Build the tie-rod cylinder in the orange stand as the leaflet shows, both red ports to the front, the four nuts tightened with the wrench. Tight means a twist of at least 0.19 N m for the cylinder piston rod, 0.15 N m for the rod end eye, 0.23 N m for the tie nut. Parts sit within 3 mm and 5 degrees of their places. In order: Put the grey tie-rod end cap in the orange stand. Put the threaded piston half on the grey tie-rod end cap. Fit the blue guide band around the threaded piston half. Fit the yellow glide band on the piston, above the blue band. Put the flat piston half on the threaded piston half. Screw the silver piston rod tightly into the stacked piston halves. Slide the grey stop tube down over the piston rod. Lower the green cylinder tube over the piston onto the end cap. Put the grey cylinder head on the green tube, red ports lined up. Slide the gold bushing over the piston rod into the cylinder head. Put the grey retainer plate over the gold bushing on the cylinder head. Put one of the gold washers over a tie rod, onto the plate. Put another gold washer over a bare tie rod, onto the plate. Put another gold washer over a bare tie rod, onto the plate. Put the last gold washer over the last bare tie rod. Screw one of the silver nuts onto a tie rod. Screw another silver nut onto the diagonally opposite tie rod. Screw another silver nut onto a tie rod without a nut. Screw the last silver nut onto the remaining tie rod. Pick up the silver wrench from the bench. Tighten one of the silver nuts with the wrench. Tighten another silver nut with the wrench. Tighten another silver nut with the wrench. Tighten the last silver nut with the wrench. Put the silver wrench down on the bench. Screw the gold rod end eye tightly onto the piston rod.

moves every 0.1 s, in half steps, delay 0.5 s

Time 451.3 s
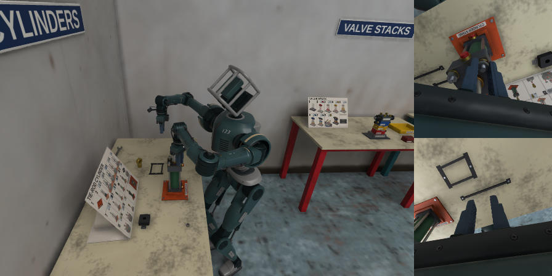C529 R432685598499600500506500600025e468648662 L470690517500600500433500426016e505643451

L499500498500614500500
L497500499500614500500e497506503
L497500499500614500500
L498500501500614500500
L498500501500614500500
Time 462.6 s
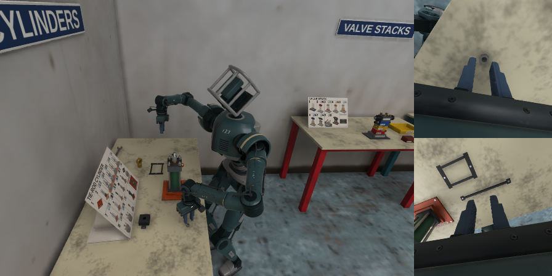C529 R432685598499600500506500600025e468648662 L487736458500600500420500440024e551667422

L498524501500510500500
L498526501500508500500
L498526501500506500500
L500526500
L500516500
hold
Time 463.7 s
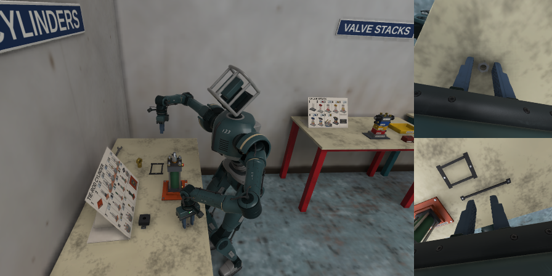C529 R432685598499600500506500600025e468648662 L486744458500600499415499447032e550670423

hold
L500502500500500500497
hold
L502502499499500498497
hold
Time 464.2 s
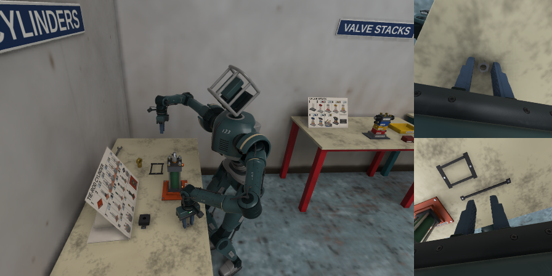C529 R432685598499600500506500600025e468648662 L486744458500600500415500447026e550670423

L502502499500500500497
hold
L502502499500500500497
hold
hold
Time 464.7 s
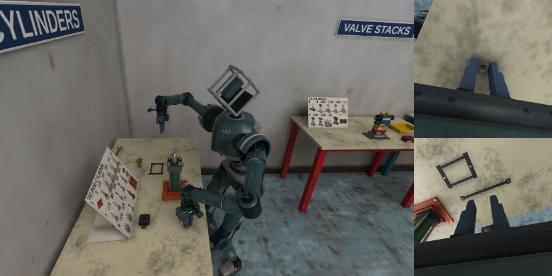C529 R432685598499600500506500600025e468648662 L486744458500600499415500447020e549670423

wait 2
L498476505499490498500
L496448510499476498500
L487424527500458500500
L480414541500440500500e468468502
L475410549500432500500e457468507
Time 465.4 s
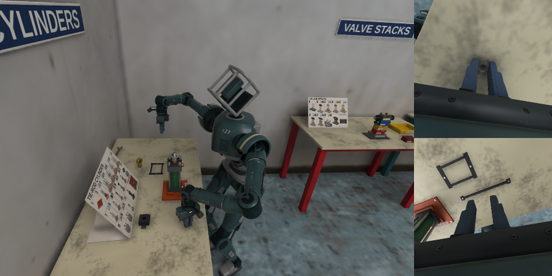C529 R432685598499600500506500600025e468648662 L486744458500600499415499447016e550670423

L475412554500432500500
L476414556500432500500
L476416556499432498500
L474416557499430498500
L473416559500430500500
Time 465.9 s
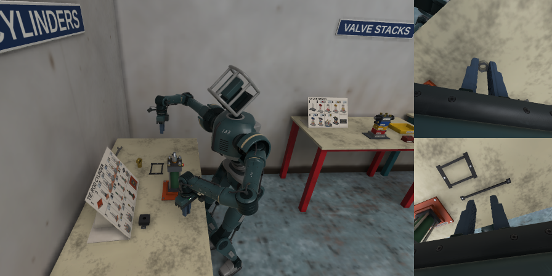C529 R432685598499600500506500600025e468649662 L483727465500600499440499420016e546665423

L472418562500432500500e441452536
L471422564500432500500
L470426567498430501500
L469428570500430500500e448438552
L467432572500432500500e453428559
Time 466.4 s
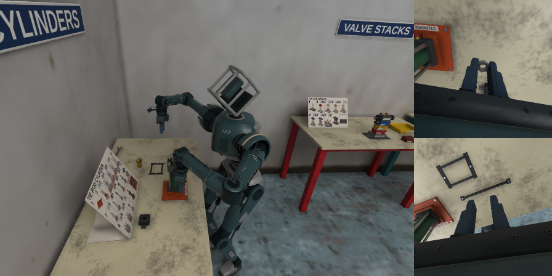C529 R432685598499600500506500600025e468648662 L475700482500600499508499400016e528655430

L467438577500432500500e454434567
L465444582500430500500
L462454585500430500500
L461474588500432500500
L462498585500434500500
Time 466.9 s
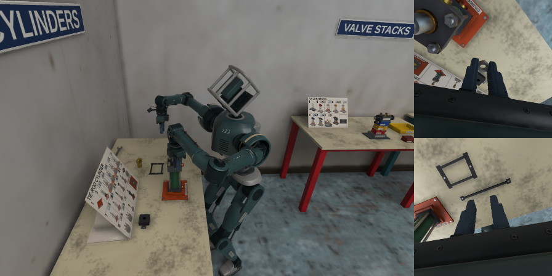C529 R432685598499600500506500600025e468648662 L467682499501600499562499422016e515643440

L472534562500438500500
L483562537501444502500
L492564516501464502500
L498550505500484500500e496516500
L500528500
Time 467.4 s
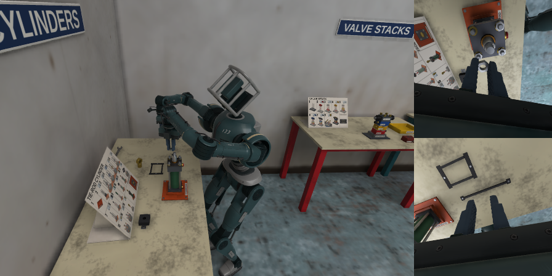C529 R432685598499600500506500600025e468648662 L457670522502600500597498476016e502629461

hold
hold
hold
L500504500501500502500
L501510502
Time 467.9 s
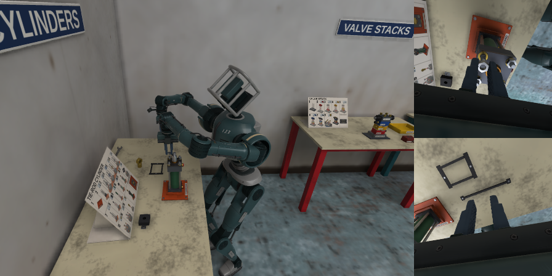C529 R432685598499600500506500600025e468648662 L454684530502600500599498511016e497633469

L501512502499500503500
L501510502
L500512500
L500514500
L500516500
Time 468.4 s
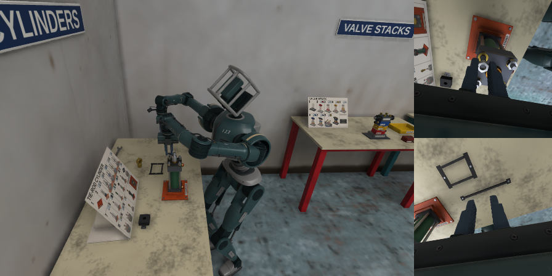C529 R432685598499600500506500600025e468649662 L454685530501600501599499511016e497634468

L500518500
L500512500
hold
hold
L500504500500548500500
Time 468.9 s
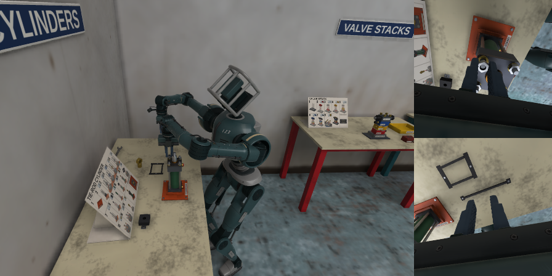C529 R432685598499600500506500600025e468649662 L454688530500600500599500511016e497635468

L500504500500596500500
L500504500502614499500e497512499
L500504500502616499500
L500504500500614500500
L500504500500614500500
L500504500500616500500e499508498
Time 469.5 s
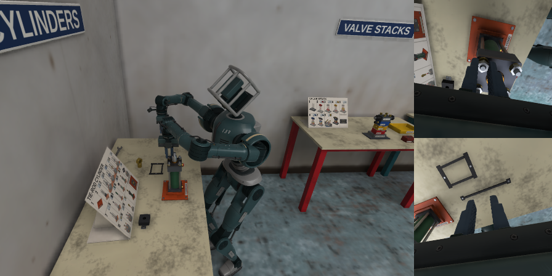C529 R432685598499600500506500600025e468649662 L454689530500600500600500497016e496637468

L500504500500616500500
L500504500500616500500
L500504500500616500500
L500504500500614500500e499510498
L500504500500616500500
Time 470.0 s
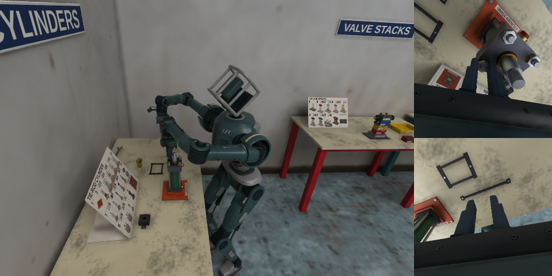C529 R432685598499600500506500600025e468648662 L454690530500600499535500406016e496640467

L499504498500616500500
L499504498499616498500e501506497
L500504500500614500500
L498504501500614500500
L498504501500616500500
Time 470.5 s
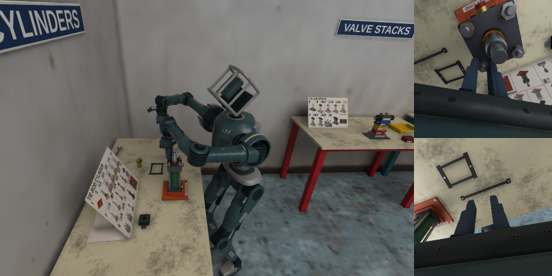C529 R432685598499600500506500600025e468648662 L454690529499600499434499425016e495643467

L498504501500616500500e498508501
L498504501500616500500
L498504501500614500500
L498504501500614500500e500504500
L498504501500616500500
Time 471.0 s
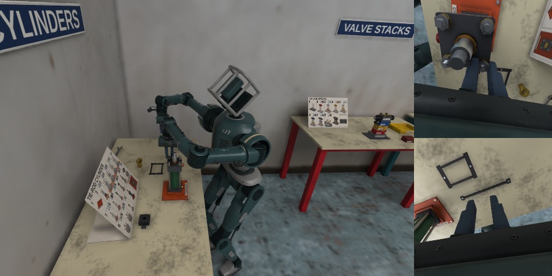C529 R432685598499600500506500600025e468649662 L454690529499600500403499524016e495646467

L498504501500616500500
L498504501500616500500
L498504501500614500500e500502500
L498504501500606500500
L498504501502568499500
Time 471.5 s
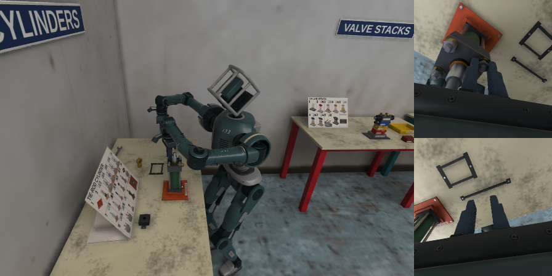C529 R432685598499600500506500600025e468648662 L454690529499600500476499597016e495647467

hold
L498504501500504500500
hold
L498504501500500500507
hold
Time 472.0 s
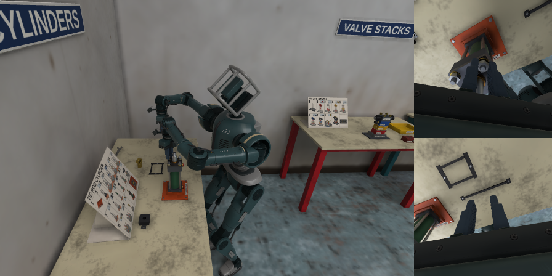C529 R432684598499600500506500600025e468648662 L454690530500600500565500576016e495648468

hold
hold
L500500500500492500500
L500500500500452500500
L499500498500408500500e501496497
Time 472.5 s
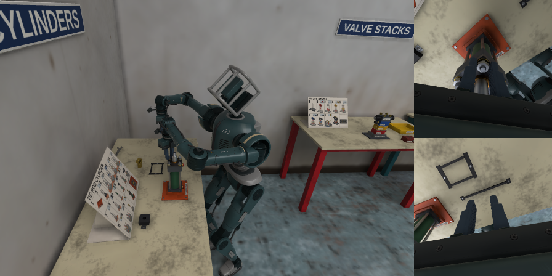C529 R432685598499600500506500600025e468648662 L454690530500600500573500568023e495648468

L499498498500388500500
L500498500500386500500
L500500500500386500500e503490497
L499500498498386501500
L501498497498386501500
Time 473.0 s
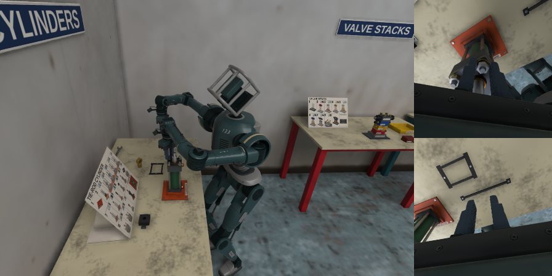C529 R432685598499600500506500600025e468648662 L454690530500600501553500585023e495648468

L502498499500386500500
L502500499500384500500e503492497
L500500500500386500500
L500500500500386500500
L503500501500386500500
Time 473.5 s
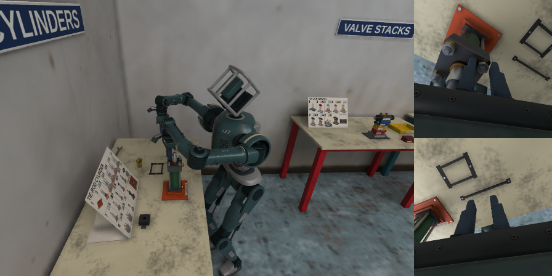C529 R432685598499600500506500600025e468648662 L454690529499600500441499581023e495646467

L503500501500386500500e502488499
L503500501500384500500
L500498500500384500500
L500500500500386500500
L500500500500386500500e501490502
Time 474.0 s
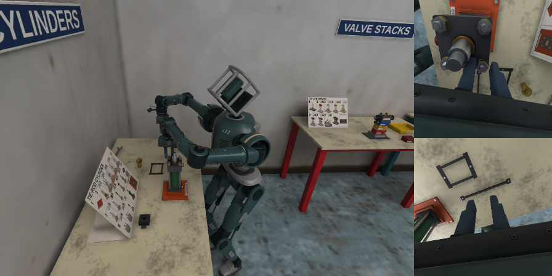C529 R432685598499600500506500600025e468649662 L454690529499600499400499496023e495645467

L501500502500386500500
L501498502502386499500e501488502
L500498500500386500500
L500500500500384500500
L499500503500384500500e503486501
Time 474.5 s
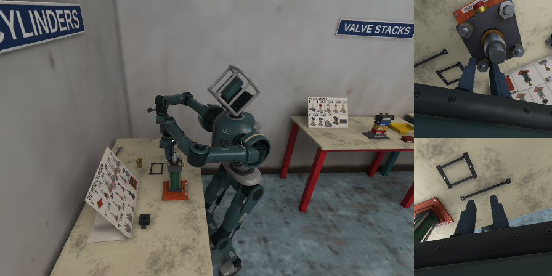C529 R432685598499600500506500600025e468648662 L454690529499600499468499405023e495642467

L501500502500386500500
R500500500 L500498500500394500500
L498500501500434500500
L497500499500476500500
L500500500
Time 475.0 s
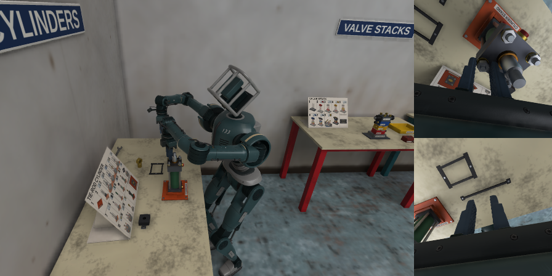C529 R432685598499600500506500600025e468648662 L454690530500600500569499428023e496639468

hold
L500500500500502500497
L500500500
L500500500500500500497
hold
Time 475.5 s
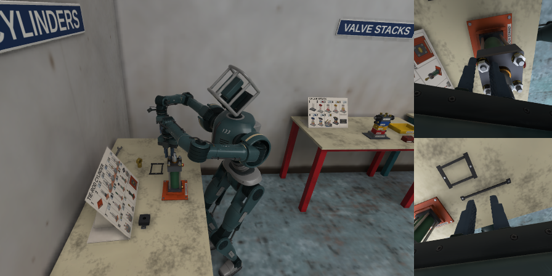C529 R432685598499600500506500600025e468648662 L454690530501600500596499472023e496638468

L500500500501500502497
hold
L500500500500508500500
L500500500500548500500
L500500500500592500500e498506501
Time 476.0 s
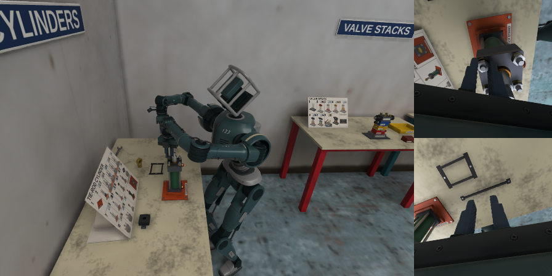C529 R432685598499600500506500600025e468648662 L454690530501600500596499471017e496638468

L500500500500612500500
L500500500500616500500
L500500500500616500500e498508501
L500500500500614500500
L500500500500614500500
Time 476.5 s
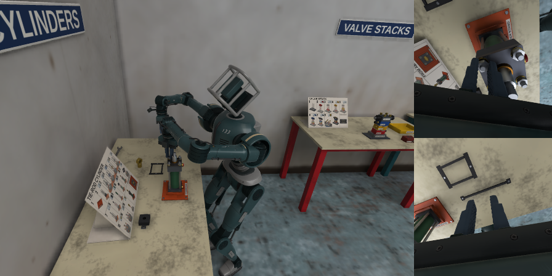C529 R432685598499600500506500600025e468648662 L454690530500600500585500448016e496639467

L499500498500616500500
L499500498500616500500e498506501
L499500498500616500500
L499500498500616500500
L499500498500614500500e498508501
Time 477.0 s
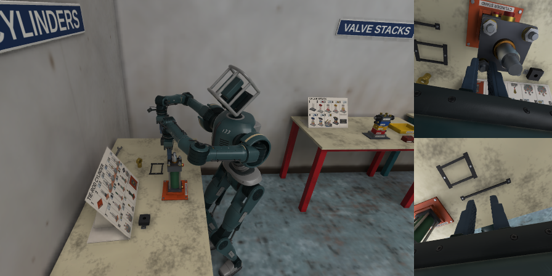C529 R432685598499600500506500600025e468648662 L454690530500600499494499400016e496641467

L497500499500614500500
L498500501500616500500e500502500
L498500501500616500500
L498500501500614500500
L498500501500614500500
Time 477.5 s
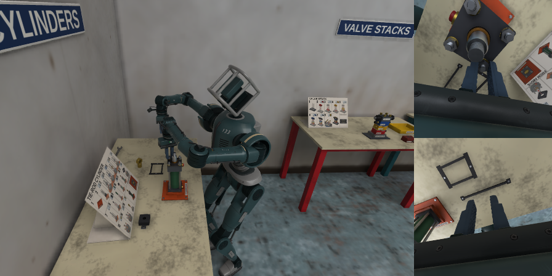C529 R432685598499600500506500600025e468648662 L454690529499600500404499471016e495644467

L498500501500616500500e500502500
L498500501500616500500
L498500501500616500500
L498500501500614500500
L498500501500614500500e500504500
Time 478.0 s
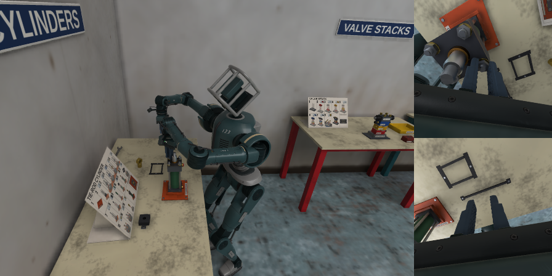C529 R432685598499600500506500600025e468648662 L454690529499600500430499572016e495647467

L499500503502616499500
L499500503502608499500
L498500501501566502500
L498500501501524502500
hold
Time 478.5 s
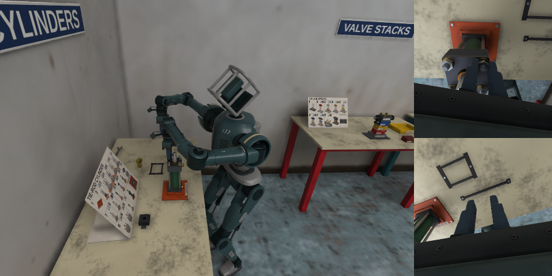C529 R432685598499600500506500600025e468648662 L454690530500600500532500595016e495648468

hold
L498500501500498500507
hold
hold
hold
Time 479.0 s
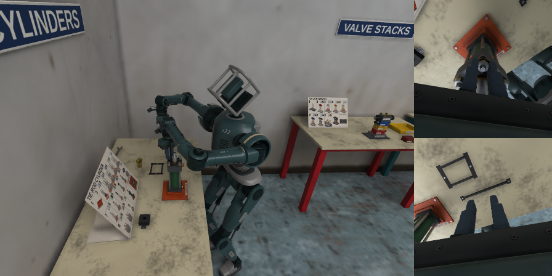C529 R432685598499600500506500600025e468648662 L454690530500600500575500566016e495649468

L502500499500492500500e500492500
L500500500500450500500e504492494
L500500500500408500500
L499500498500390500500
L499500498500386500500
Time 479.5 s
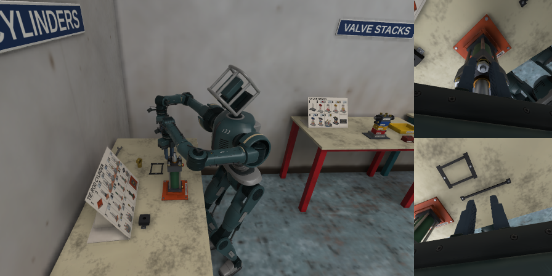C529 R432685598499600500506500600025e468648662 L454690530500600500575500566023e494649468

L500500500500384500500e503490497
L500500500500386500500
L502500499500386500500
L502500499500386500500
L499500498500384500500e500494500
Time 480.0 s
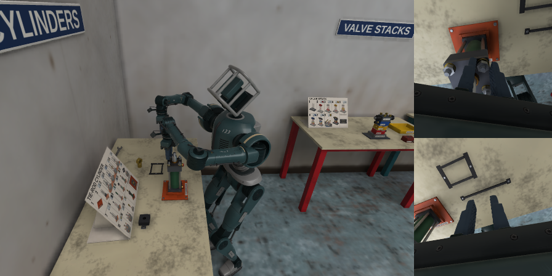C529 R432685598499600500506500600025e468648662 L454690529499600500505500600023e495648467

L500500500500384500500
L502500499500386500500
L502500499499386498500e501488502
L502500499499386498500
L501500502500386500500
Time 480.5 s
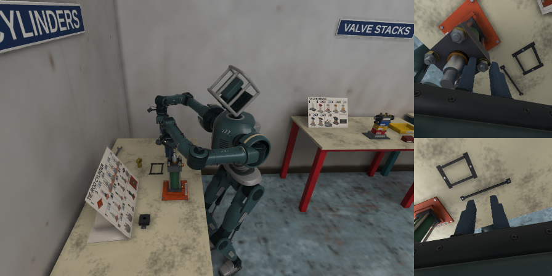C529 R432685598499600500506500600025e468649662 L454690529499600500420499560023e495647467

L501500502500386500500
L500500500500386500500e501488502
L500500500500384500500
L501498502500384500500
L501498502500386500500
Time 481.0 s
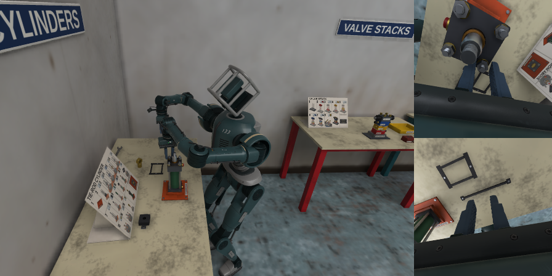C529 R432685598499600500506500600025e468648662 L454690529499600500415499447023e495644467

L500500500500386500500e500486504
L500500500500386500500
L500500500500386500500
L501500502500386500500e503488501
L498500501500392500500
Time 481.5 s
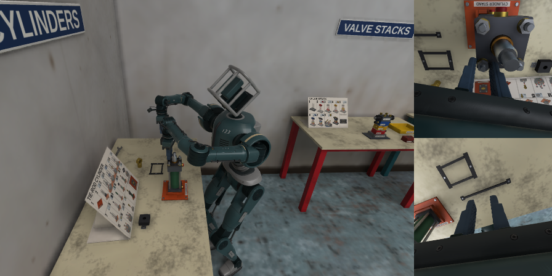C529 R432685598499600500506500600025e468648662 L454690530500600499508499400023e495642467

L498500501500434500500
L500500500500478500500
hold
L500500500
L500500500500500500497
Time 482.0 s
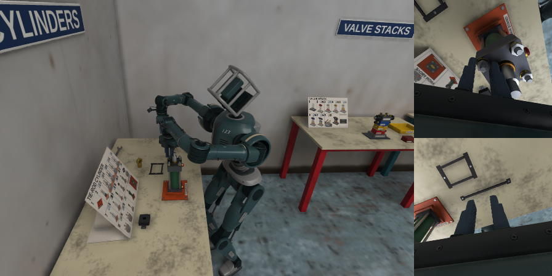C529 R432685598499600500506500600025e468649662 L454690530500600500591500459023e496638468

L500500500500500500496
hold
L500500500500500500497
hold
L500500500500500500497
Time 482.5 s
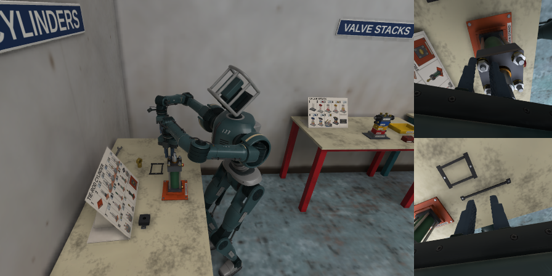C529 R432685598499600500506500600025e468649662 L454690530500600500595500469022e496638468

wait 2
L500500500500508500496
L500500500500548500508
L500500500502592499500e499506498
L500500500502610499500
L500500500500614500500
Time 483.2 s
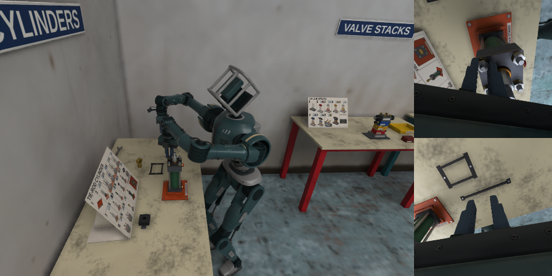C529 R432685598499600500506500600025e468649662 L454690530500600500595500469016e496638468

L500500500500614500500
L500500500500614500500e499510498
L500500500500614500500
L499500498500614500500e498506501
L499500498500616500500
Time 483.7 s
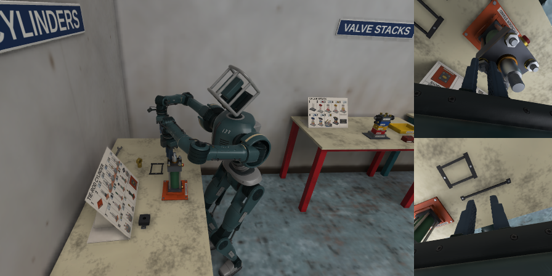C529 R432685598499600500506500600025e468648662 L454690530500600499544499410016e496641468

L499500498500614500500
L499500498500614500500e498506501
L497500499500614500500
L498500501500614500500
L498500501500614500500e500504500
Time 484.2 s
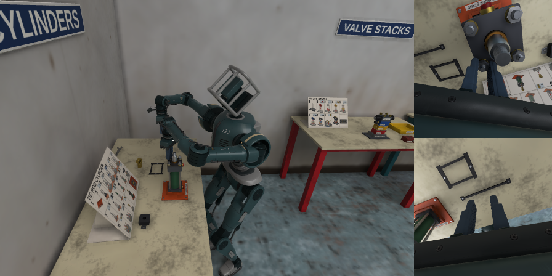C529 R432685598499600500506500600025e468648662 L454690529500600499450499413016e495643467

L498500501502616499500
L498500501500614500500
L498500501500614500500e501504497
L498500501500614500500
L498500501500614500500
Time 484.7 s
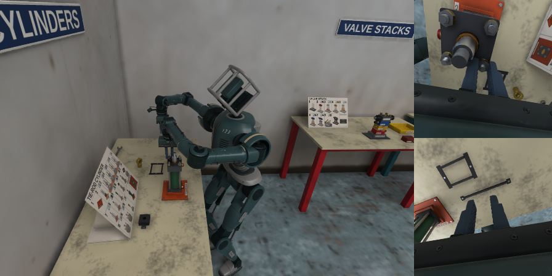C529 R432685598499600500506500600025e468648662 L454690529499600499401499515016e495645467

L498500501500614500500
L498500501500616500500e500502500
L499500503502616499500
L499500503502614499500
L499500503500606500500e499500503
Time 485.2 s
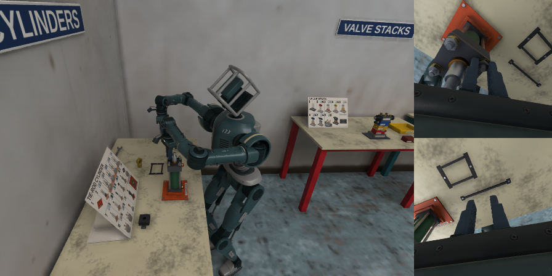C529 R432685598499600500506500600025e468648662 L454690529499600500467500594016e495647467

L498500501501566502500
hold
hold
L498500501500500500500
hold
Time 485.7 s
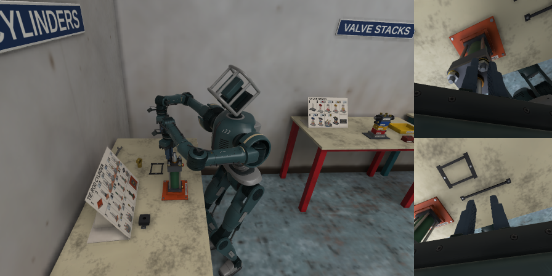C529 R432685598499600500506500600025e468648662 L454690530500600500560500580016e495648468

hold
L498500501500498500510
L498500501500498500507
hold
hold
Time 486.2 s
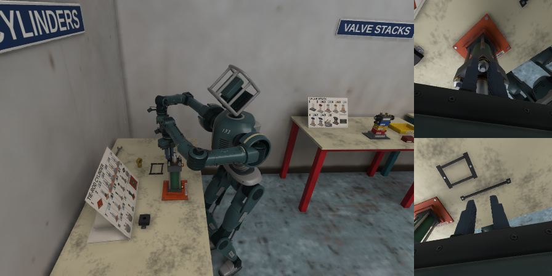C529 R432685598499600500506500600025e468648662 L454690530500600500574500567016e495648468

hold
L500500500
L502500499500492500500
L500500500500452500500
L500500500500408500500
L499500498500390500500e504494494
L499500498500386500500
L500500500500384500500
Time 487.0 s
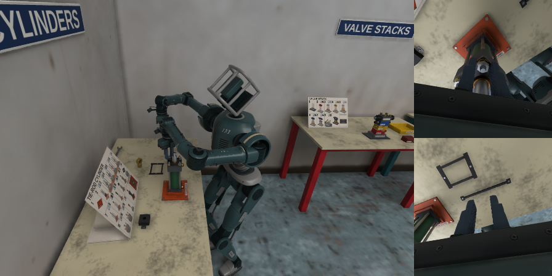C529 R432685598499600500506500600025e468648662 L454690530500600500574500567023e494648468

L502500499500386500500
L501500497500386500500e501494497
L500500500500386500500
L500500500500386500500e502488499
L502500499500384500500
